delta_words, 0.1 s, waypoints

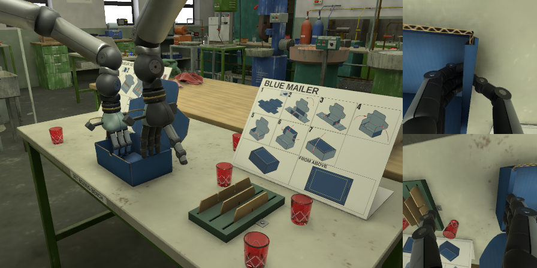R -98 338 791, 14 99 -8, -66 16 73, 126, tips 0 -76 145, 23 76 146, 0 75 146, -23 74 146. L -290 420 1003, 2 100 1, -68 1 73, 4, tips 0 7 142, 23 -14 145, 0 -14 145, -23 -14 146. Base. Camera 1220, 0 33 94, 100 1 0

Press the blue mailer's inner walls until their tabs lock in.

R right 2 down 9 near 2 tipnear 2 tipright 2 close 7t500500500i500495502m500496502r500499500 L left 1 down 7 tipleft 1 close 4t500492497i500507498m500508497r500508497 B500500500
